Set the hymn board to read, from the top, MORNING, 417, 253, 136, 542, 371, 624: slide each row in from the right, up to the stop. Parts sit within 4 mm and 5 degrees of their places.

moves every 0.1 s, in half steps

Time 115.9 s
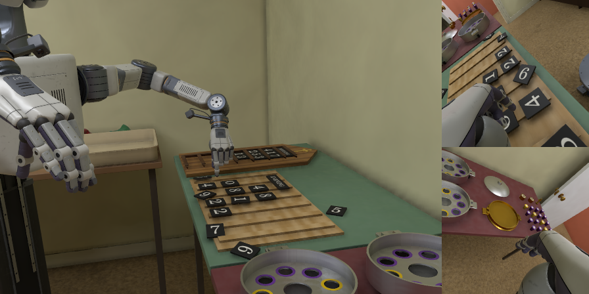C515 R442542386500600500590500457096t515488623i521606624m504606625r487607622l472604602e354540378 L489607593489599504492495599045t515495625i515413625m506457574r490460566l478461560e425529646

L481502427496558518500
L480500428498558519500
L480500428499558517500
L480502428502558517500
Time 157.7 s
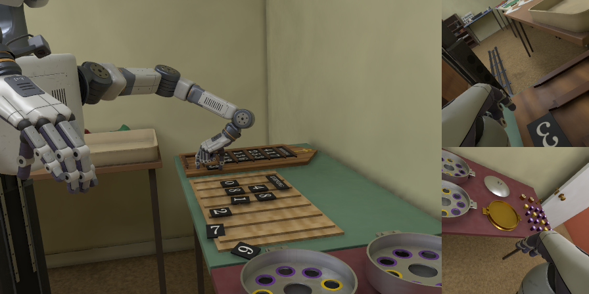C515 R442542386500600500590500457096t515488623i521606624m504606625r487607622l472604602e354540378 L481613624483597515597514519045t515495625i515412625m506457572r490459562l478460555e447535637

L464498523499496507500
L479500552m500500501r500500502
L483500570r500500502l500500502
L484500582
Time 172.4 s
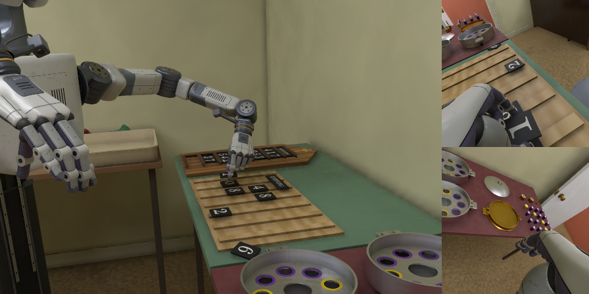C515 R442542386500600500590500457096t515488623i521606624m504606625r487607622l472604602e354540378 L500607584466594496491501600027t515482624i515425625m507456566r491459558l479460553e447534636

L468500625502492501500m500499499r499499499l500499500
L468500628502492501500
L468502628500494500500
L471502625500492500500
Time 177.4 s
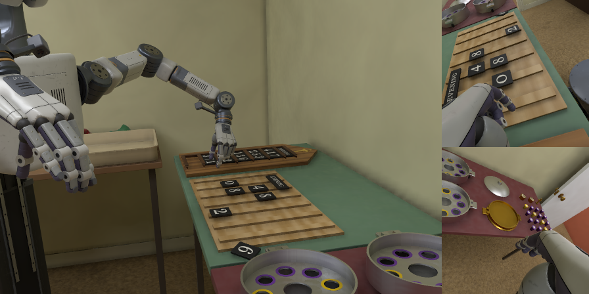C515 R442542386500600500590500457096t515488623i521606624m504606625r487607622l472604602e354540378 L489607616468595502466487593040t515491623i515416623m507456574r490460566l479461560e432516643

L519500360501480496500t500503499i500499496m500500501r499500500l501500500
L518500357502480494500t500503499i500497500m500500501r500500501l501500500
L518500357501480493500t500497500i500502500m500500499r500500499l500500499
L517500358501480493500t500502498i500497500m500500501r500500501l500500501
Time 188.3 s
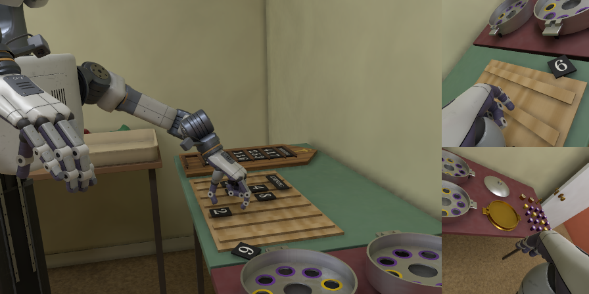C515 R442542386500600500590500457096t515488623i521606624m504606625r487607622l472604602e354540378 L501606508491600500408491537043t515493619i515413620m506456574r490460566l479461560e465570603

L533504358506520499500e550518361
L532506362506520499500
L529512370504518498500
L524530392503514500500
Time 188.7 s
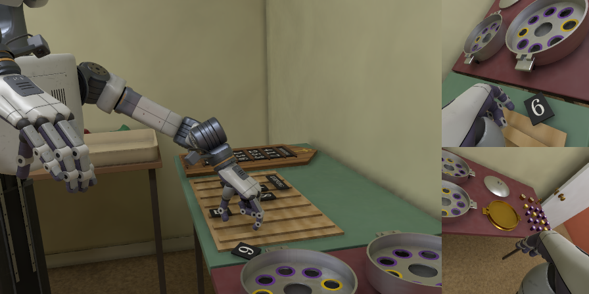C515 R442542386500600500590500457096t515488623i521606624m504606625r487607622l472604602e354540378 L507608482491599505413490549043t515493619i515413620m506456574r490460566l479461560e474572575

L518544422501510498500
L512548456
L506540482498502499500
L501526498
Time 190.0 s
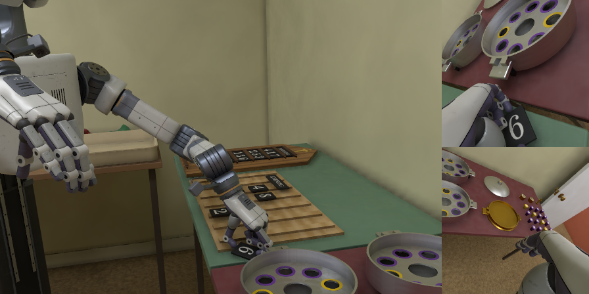C515 R442542386500600500590500457096t515488623i521606624m504606625r487607622l472604602e354540378 L509621474492599506416490553033t516486609i516421609m506456574r490460566l479461560e472577565

Lt500499502i500502501m500500499l500500499
Lt499497502i500504501m500500497r500500497l500500497
hold
Lt500496499i501504499m500500497r500500497l501500497
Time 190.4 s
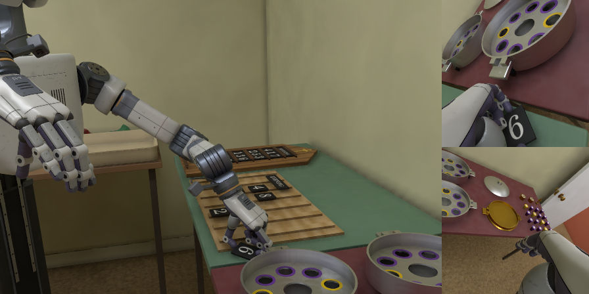C515 R442542386500600500590500457096t515488623i521606624m504606625r487607622l472604602e354540378 L509621474492600506416490553032t515486611i516421609m506456572r490460563l479461557e472577565

Lt500496499m500500497r500500497l501499497
Lm500500497
L500500500m500500497r500500497l500500498
L500494500i500504500m500500497r500499498l500499498
L500486500
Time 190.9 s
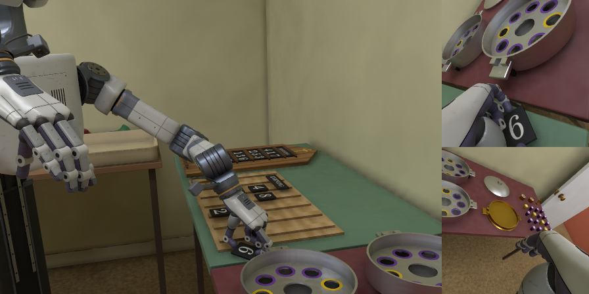C515 R442542386500600500590500457096t515488623i521606624m504606625r487607622l472604602e354540378 L509621474492599506416490553032t515486610i516422609m506456567r490460559l479460554e472577565

L500476503i500504499m500500497r500499499
L499460507498502499500e511482511
L496448518497504500500m500499498r500499499l500499499e516478522
L491446541497512500500
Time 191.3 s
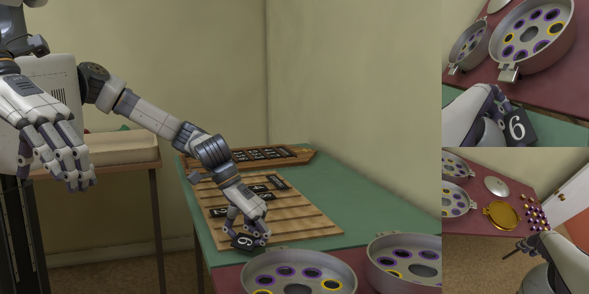C515 R442542386500600500590500457096t515488623i521606624m504606625r487607622l472604602e354540378 L509614475493600506416491554032t515486610i516422609m506456564r490459558l479459553e473574567

L486452570497522500500
L479468601494532501500
L475486620493540502500
L472496633492542501500
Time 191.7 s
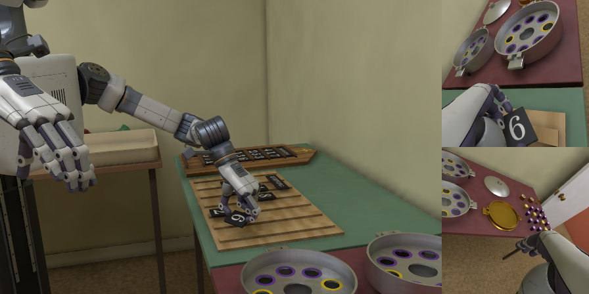C515 R442542386500600500590500457096t515488623i521606624m504606625r487607622l472604602e354540378 L505607493493600504428493569032t515486610i516422609m506455564r490459558l478459552e472570588

L472498636492544501500
L471500635492544504500
L473502631492544504500
L473502631492542504500
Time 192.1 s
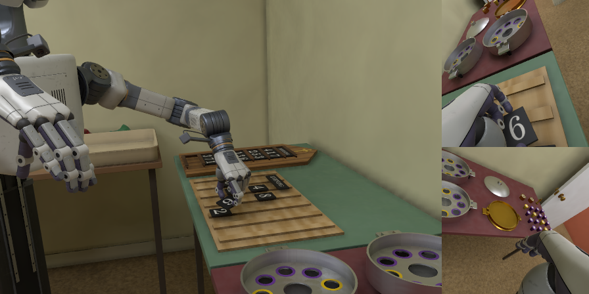C515 R442542386500600500590500457096t515488623i521606624m504606625r487607622l472604602e354540378 L499607519493600500452496588032t515486610i516422609m506455564r490459558l478459552e461559617

L476506628492540504500
L479516614495536503500
L484528592495530503500
L489542560498520503500
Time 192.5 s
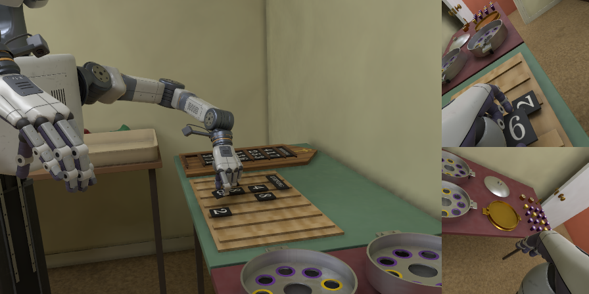C515 R442542386500600500590500457096t515488623i521606624m504606625r487607622l472604602e354540378 L494609541491600498475500597032t515486610i516422609m506455564r490459558l478459552e450545632

L494548533499512502500
L497542513500506503500
L499530504
L500516500
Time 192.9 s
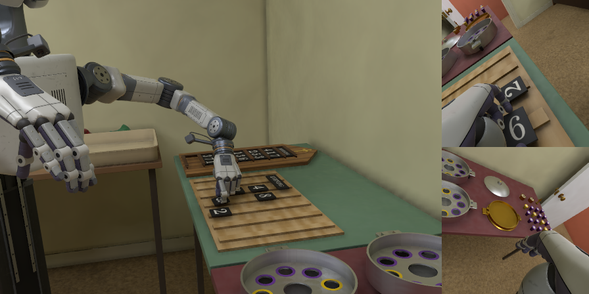C515 R442542386500600500590500457096t515488623i521606624m504606625r487607622l472604602e354540378 L494617546490599498481500598032t515486610i516422609m506455564r490459558l478459552e449546633

hold
hold
hold
Li500502500r500499499
L500504500t500499500i500501500r500499500
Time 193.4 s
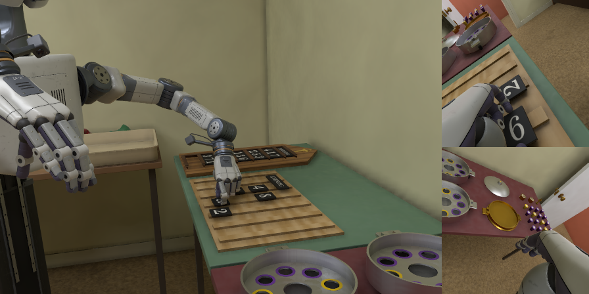C515 R442542386500600500590500457096t515488623i521606624m504606625r487607622l472604602e354540378 L494618546490599498480500598032t515486610i516422609m506455564r490458557l478459552e449546633

L500502500t500501502i500499502r500501500
L500500500t499503505i499497505r500501500
L500496500t499505509i500497507
L500490500t501507511i500491512m500501505r500500502l500501502
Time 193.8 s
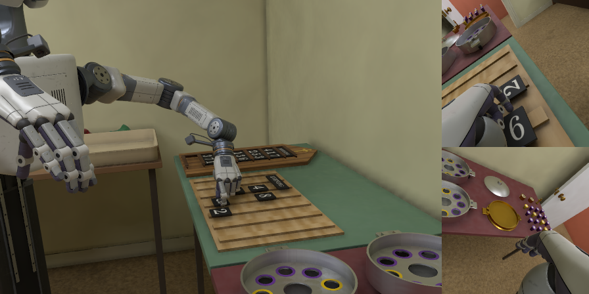C515 R442542386500600500590500457096t515488623i521606624m504606625r487607622l472604602e354540378 L494618546490599498480500598038t514490617i515418615m506455564r490459558l478459552e449546633

L500480500t501505508m500501507r499499504l501503503
L500472500t499503503i500495505m500501507r500501506l501502504
L500468500t499500499m500500505r500500504l501502503
L500470500t499500499m500500503l500500502
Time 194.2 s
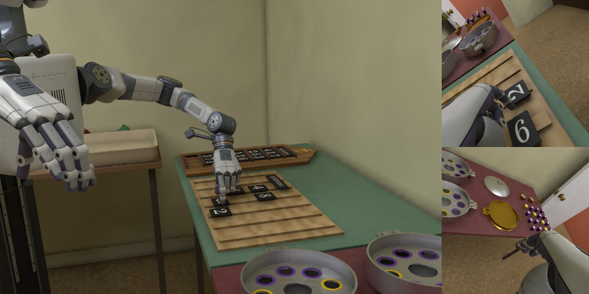C515 R442542386500600500590500457096t515488623i521606624m504606625r487607622l472604602e354540378 L494612546490599498480500598045t514494622i515412623m506457572r490459563l479462557e449544634

L500482500m500500502r500500502l500500502
Lt501501500
Lm500500501r500500502l500500502
Lr500500501
hold
Lt498500500i500499500
Lt500504501i500495501
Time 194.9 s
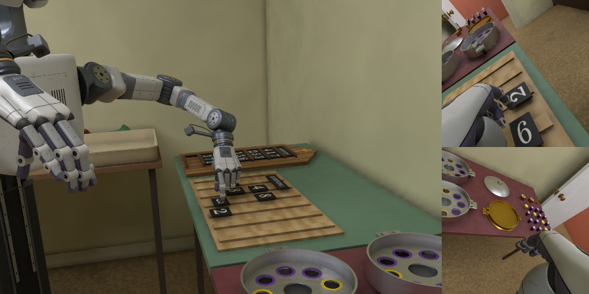C515 R442542386500600500590500457096t515488623i521606624m504606625r487607622l472604602e354540378 L494611546490599498480500598045t515495622i515411623m506457574r490459566l479461559e449543634

Lt500511502i499489502
Lt502514502i500489502
Lt502513500i501492500
Lt500507499i501494499
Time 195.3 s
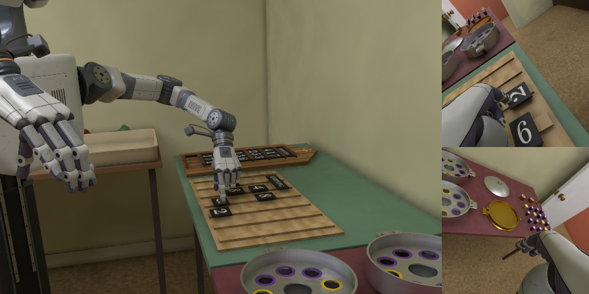C515 R442542386500600500590500457096t515488623i521606624m504606625r487607622l472604602e354540378 L494611546490599498480500598067t516509624i515398625m506457574r490459566l479461559e449543634

hold
hold
hold
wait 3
L500500500499500494500t500483501i500512501
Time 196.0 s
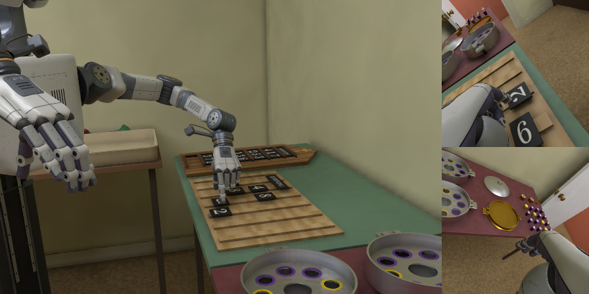C515 R442542386500600500590500457096t515488623i521606624m504606625r487607622l472604602e354540378 L494611546490599498480500598071t515512623i516395624m506457574r490459566l479461559e449543634

L500500500501498488500
L499502502503498487500t500492501i500513501
L499502502501498488500t499496500i499505500
L500506500500498490500t500495500
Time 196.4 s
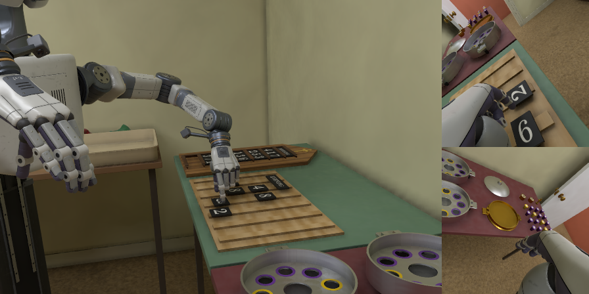C515 R442542386500600500590500457096t515488623i521606624m504606625r487607622l472604602e354540378 L494611546497600499479501598050t515498624i515410626m506457574r490459566l479461559e448541635

L500508500502500491500t500489500i500506500m500500498r500500499l500499499
Lt500496500i500502500m501500500r500501500l501500500
L500502500t500503500i500499500m500500501
Lm500500501r500500501l500500501
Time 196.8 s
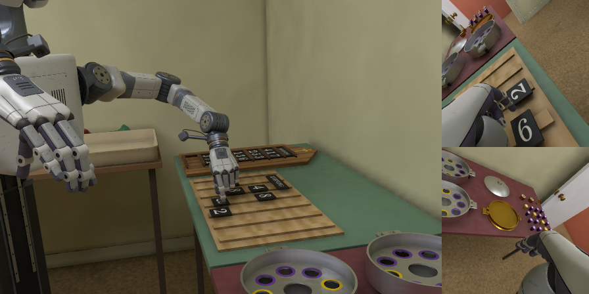C515 R442542386500600500590500457096t515488623i521606624m504606625r487607622l472604602e354540378 L494612546501600500479501598042t515491624i515413626m506457574r490460566l479461559e447540635

hold
hold
L500516500t500495500i500504500
L500530500
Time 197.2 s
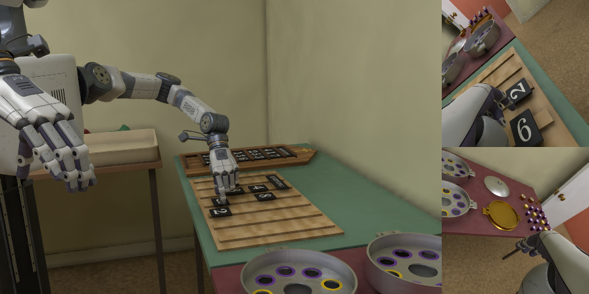C515 R442542386500600500590500457096t515488623i521606624m504606625r487607622l472604602e354540378 L494614546501600500479501598043t515493624i515413626m506457574r490460566l478461560e447541635

L500528500t500495500
Lt500496500i500504500
Lt500496500i500504500
Lt500496500i500504500
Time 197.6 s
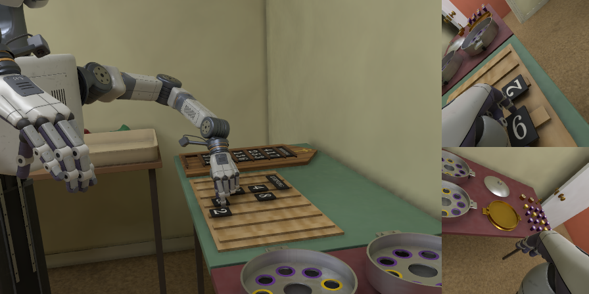C515 R442542386500600500590500457096t515488623i521606624m504606625r487607622l472604602e354540378 L494616546501600500479501598035t515488624i515418626m506457574r490460566l478461560e448543635

Lt500497500i500504500
L499498502t500499500i500501500
L499484504500498500500t500495500i501505500m500500498r500500498l501500498
L496470512500492500500t500494499i501507499m500500497r500500497
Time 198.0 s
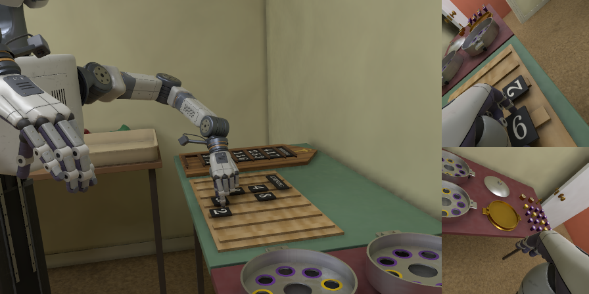C515 R442542386500600500590500457096t515488623i521606624m504606625r487607622l472604602e354540378 L494614547501600500478501598034t515487624i515419626m506457573r490460565l479461559e447542635

L492456537500478500500t501493499i501508499m500500497l501500497
L482454568500464500500t500492499m500500497r500500497
L476468595500450500500m500500497r500500497l500500497
L470486609500442500500m500500497r500500497e434368522
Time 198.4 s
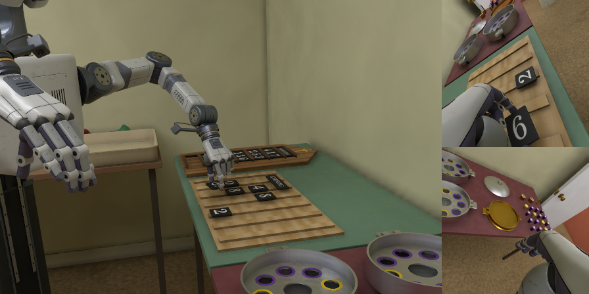C515 R442542386500600500590500457096t515488623i521606624m504606625r487607622l472604602e354540378 L490607561501600500453501588033t515487624i515420625m506456569r490460561l479461555e440523641

L467496616500438500500t501492500m500500497r500500497l500500498
L469498618500438500500
L467500619499438502500m500500497r499499498l500499498
L467500619499436502500
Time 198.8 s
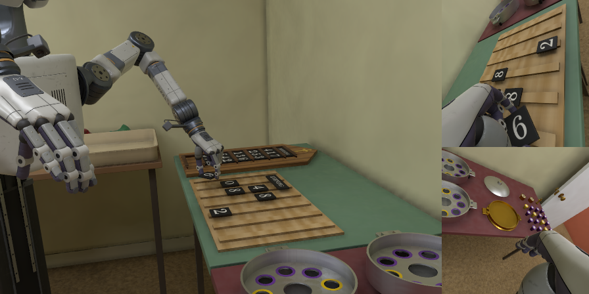C515 R442542386500600500590500457096t515488623i521606624m504606625r487607622l472604602e354540378 L484607584501600500421501562033t515486624i515420625m506456566r490459559l479460553e424505644

L467500619499436502500
L466502618502436501500m500499499r500499499l500499499
L467502616502436501500
L468502615502436501500
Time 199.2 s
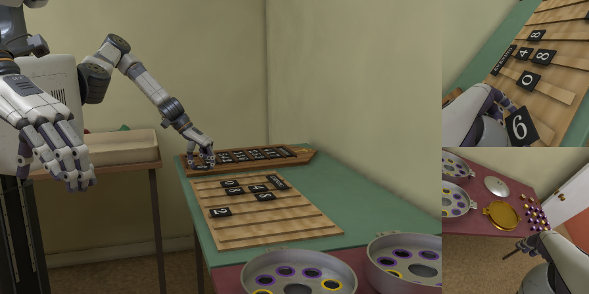C515 R442542386500600500590500457096t515488623i521606624m504606625r487607622l472604602e354540378 L477607607501600500402501522034t515486625i515420625m506456564r490458558l478459552e402506647

L470506616500438500500
L470512609500444500500
L476524588499454502500
L483534563502466501500
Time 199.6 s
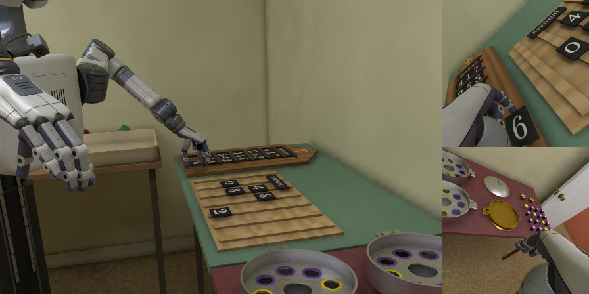C515 R442542386500600500590500457096t515488623i521606624m504606625r487607622l472604602e354540378 L472610627500600500401500486034t515486625i515420625m506455564r490458558l478459552e387510646

L493534535502480501500
L499528514
L500516503
hold
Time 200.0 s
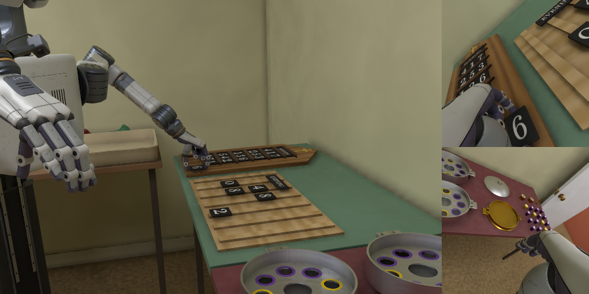C515 R442542386500600500590500457096t515488623i521606624m504606625r487607622l472604602e354540378 L472615630500600500402500480034t515486625i515420625m506455564r490458558l478459552e385516647

hold
hold
L499500502t501496500i500504500
L496500502500498500500t499500500i500501500
L496500505t500502500i500498500
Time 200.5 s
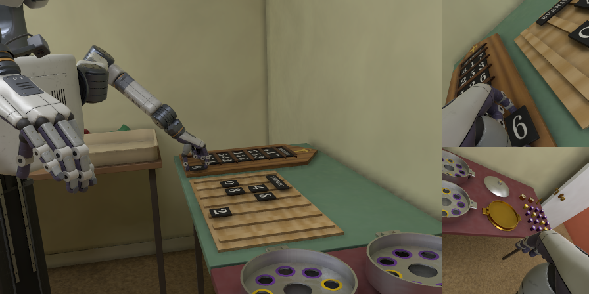C515 R442542386500600500590500457096t515488623i521606624m504606625r487607622l472604602e354540378 L471615630500600500402500480035t515487625i515419625m506455564r490458558l478459552e385516647

L500498500499500502500t500504500i500496500
L508496473499500507500t500508500i500493500m500501502r500500502l500500502e522498504
L509496443497500513500i500495500m500501505r500502503e541498507
L483494441495502519500t500504500m500500506r500501506l501503503e529482502
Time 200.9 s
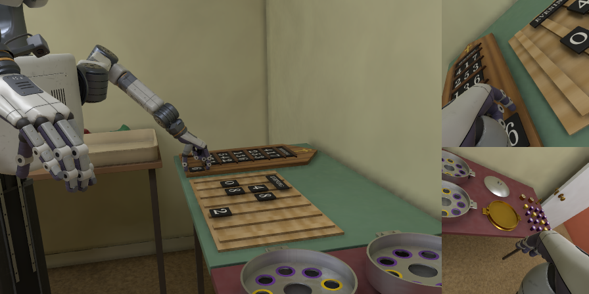C515 R442542386500600500590500457096t515488623i521606624m504606625r487607622l472604602e354540378 L472614624494600499402494480045t515494625i515412625m506457568r490460560l478459554e389515647

L449492465496502522500m500500506l501502503
L446494498498500516500m500500505r500500504l501501503
L464496523499500507500l500500502
L479500552r500500502l500500502
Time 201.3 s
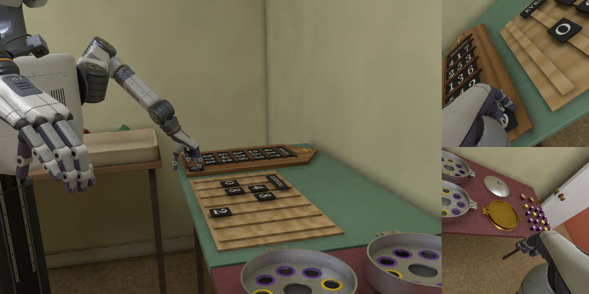C515 R442542386500600500590500457096t515488623i521606624m504606625r487607622l472604602e354540378 L462613624485599498403485480046t515495625i515412625m506456574r490460565l479461557e388508646

L484502572m500500501l500500502
L486502583
L485500580
L487500566
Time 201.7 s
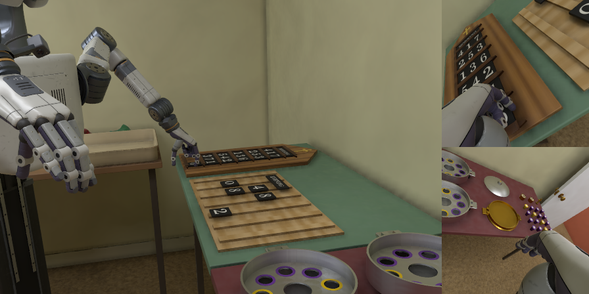C515 R442542386500600500590500457096t515488623i521606624m504606625r487607622l472604602e354540378 L459613640485599498403485481045t515495625i515412625m506457574r490460566l479461559e390500644

L490500548
L496500525
hold
L500500500
hold
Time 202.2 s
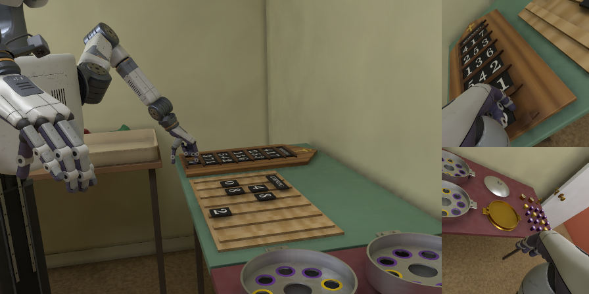C515 R442542386500600500590500457096t515488623i521606624m504606625r487607622l472604602e354540378 L459613644485599498403485481045t515495625i515412625m506457574r490460566l479461559e392496643

hold
L503488487500502500500t500496500i500504500
L508476471500508500500
L517470437500520497500
L526472406500532497500t500498500i500504500
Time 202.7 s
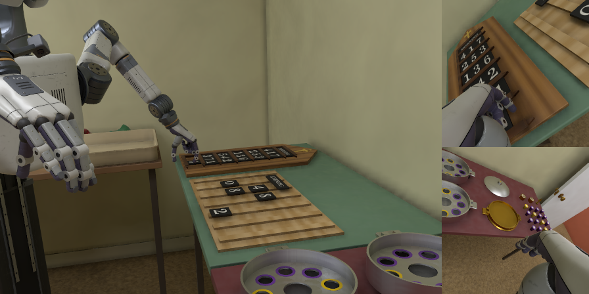C515 R442542386500600500590500457096t515488623i521606624m504606625r487607622l472604602e354540378 L460609638485599498402485486040t515491625i515416625m506457574r490460566l479461559e393494642

L534482382500542497500t500492500i500510500m500500498r500500498l500500499
L539492370500548497500t500499500i500503500m500500499r500501500l500500501
L540500368499550494500i500497500m500500501r500500501
L540500368498552493500m500500501r500500501
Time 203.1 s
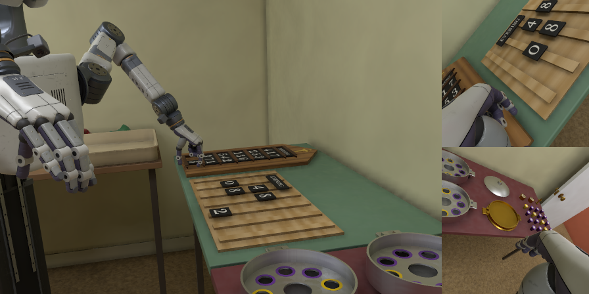C515 R442542386500600500590500457096t515488623i521606624m504606625r487607622l472604602e354540378 L468607614488599503402488517035t515489625i515420625m506457573r490460566l478461560e399497644

L538500367497552495500e571540513
L539500366498552496500
L540500368498552496500
L539500366497552495500
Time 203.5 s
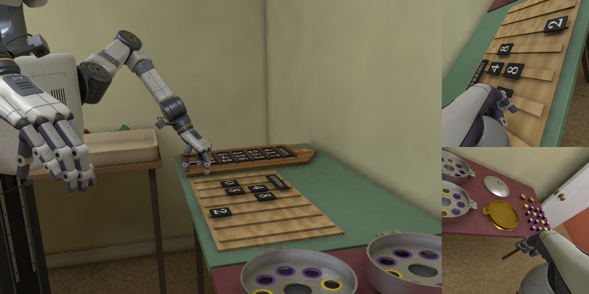C515 R442542386500600500590500457096t515488623i521606624m504606625r487607622l472604602e354540378 L475607588493600505414491551038t515490625i515417625m506456574r490460566l478461560e415505645

L538502367495552496500
L540500368495552496500
L540500368495552496500
L540500368495552496500
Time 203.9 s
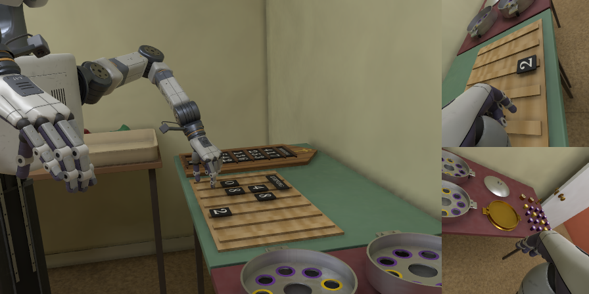C515 R442542386500600500590500457096t515488623i521606624m504606625r487607622l472604602e354540378 L483607561497600504438495578038t515490625i515417625m506456574r490460566l478461560e435520643

L540500371495550496500
L540502371494550498500
L536508383494546498500e583588433
L528516400494540498500
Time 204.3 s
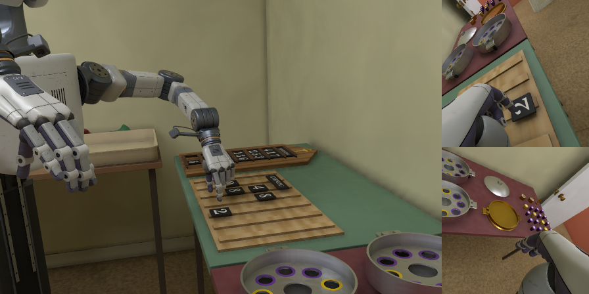C515 R442542386500600500590500457096t515488623i521606624m504606625r487607622l472604602e354540378 L491608536499600501467498594038t515490625i515417625m506456574r490460566l478461560e452541632

L520522432497528498500
L511526463498514499500
L504518488
hold
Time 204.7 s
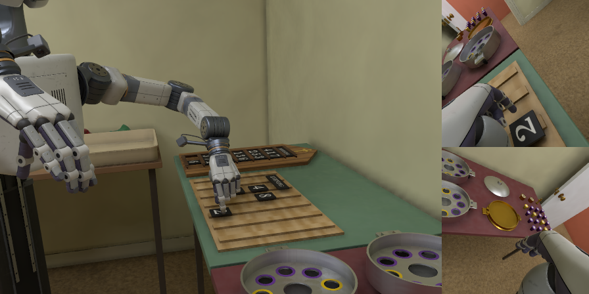C515 R442542386500600500590500457096t515488623i521606624m504606625r487607622l472604602e354540378 L494612526500600500480500598038t515490625i515417625m506456574r490460566l478461560e459548624

hold
hold
L500500500500502500500
hold
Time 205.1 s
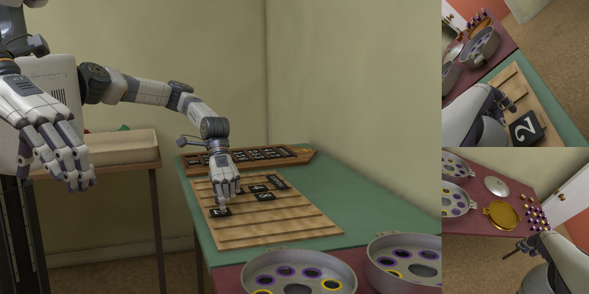C515 R442542386500600500590500457096t515488623i521606624m504606625r487607622l472604602e354540378 L494612526500600500480500598038t515490625i515417625m506456574r490460566l478461560e459548624

hold
hold
L500516500501498498500t500495500i500505500
L501530498500498497500
L498528499t500495500i500505500
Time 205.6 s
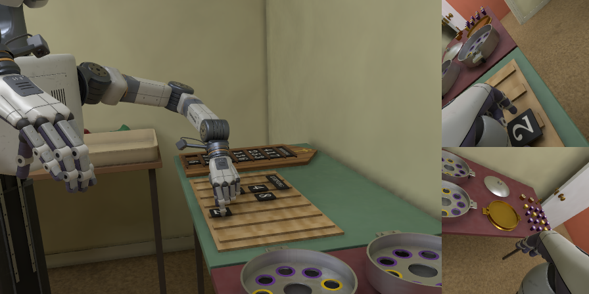C515 R442542386500600500590500457096t515488623i521606624m504606625r487607622l472604602e354540378 L494615526501600500480500598033t515487625i515420625m506456574r490460566l478461560e459549624

L500512500t500496500i500505500
Li500505500
Lt500496500i500505500
Lt500500499i500501500
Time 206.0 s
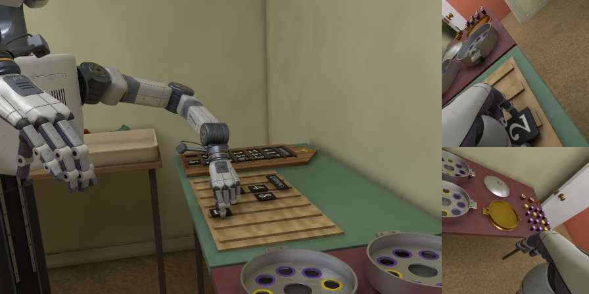C515 R442542386500600500590500457096t515488623i521606624m504606625r487607622l472604602e354540378 L494616526501600500480500598028t515484625i515425626m506456574r490460566l478461560e459549624

L500498500t500495499i500504499m500500499r500500499l501500499
L499484504t500493499i500507499m500500497r500500497l501500497
L499470512
L493458538t500492499i501507499m500500497r500500497l501500497
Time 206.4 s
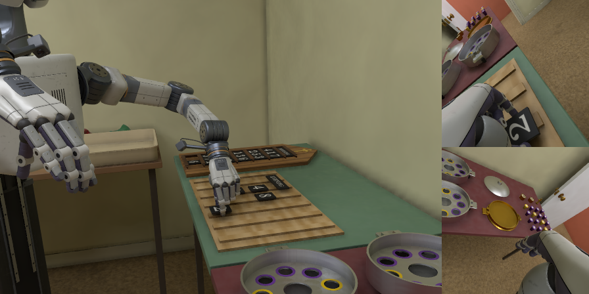C515 R442542386500600500590500457096t515488623i521606624m504606625r487607622l472604602e354540378 L494614527502600500480500598027t515483624i515426625m506456572r490460564l479461558e459548625

L485456567m500500497r500500497l501500497
L478466600m500500497
L473484619m500500497r500500497l500500498
L471496630
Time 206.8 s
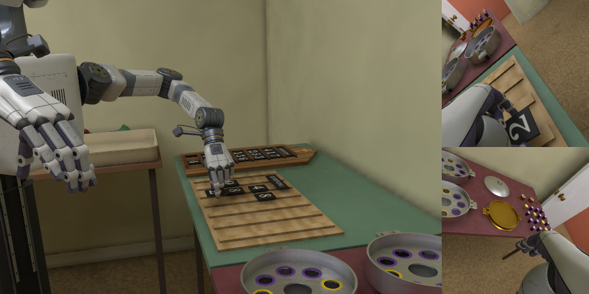C515 R442542386500600500590500457096t515488623i521606624m504606625r487607622l472604602e354540378 L490607545502600500480501598026t515482624i515426625m506456568r490460560l479461555e447535636

L470500632m500500497r500499498l500499498
L470500632
L473500631
L473500634m500499499r499499499l500499499
